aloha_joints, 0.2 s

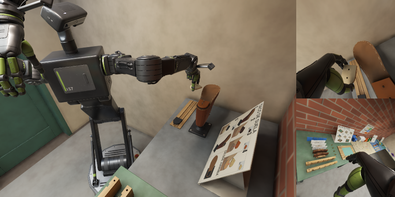R joints 134 9 -81 79 -85 101 -109, 425 35 607, 0 0 -100, 100 0 0, 96, tips 15 -12 123, 21 106 124, 4 106 125, -13 107 122, -28 104 102. L joints 106 22 94 116 -109 -40 18, 49 638 272, 2 0 -100, 85 -53 2, 56, tips 16 -10 125, 24 -85 125, 6 -79 125, -10 -43 56, -22 -41 51. Torso joints 471. Base. Camera 831 333 781, -82 2 -58, 9 99 -10
[1.848, 0.391, 1.643, 2.019, -1.909, -0.692, 0.313, 0.59, 0.016, -0.010, 0.125, 0.024, -0.085, 0.125, 0.006, -0.079, 0.125, -0.010, -0.043, 0.056, -0.022, -0.041, 0.051, 2.340, 0.155, -1.418, 1.384, -1.480, 1.761, -1.896, 1.00, 0.015, -0.012, 0.123, 0.021, 0.106, 0.124, 0.004, 0.106, 0.125, -0.013, 0.107, 0.122, -0.028, 0.104, 0.102, 0.471, 0.000, 0.000, 0.000]

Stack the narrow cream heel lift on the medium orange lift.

[1.759, 0.348, 1.633, 1.978, -1.987, -0.817, 0.536, 0.43, 0.016, -0.028, 0.123, 0.023, -0.075, 0.125, 0.007, -0.072, 0.124, -0.010, -0.043, 0.056, -0.021, -0.041, 0.051, 2.341, 0.155, -1.418, 1.384, -1.480, 1.761, -1.895, 1.00, 0.015, -0.012, 0.123, 0.021, 0.106, 0.124, 0.004, 0.106, 0.125, -0.013, 0.107, 0.122, -0.028, 0.104, 0.102, 0.471, 0.000, 0.000, 0.000]
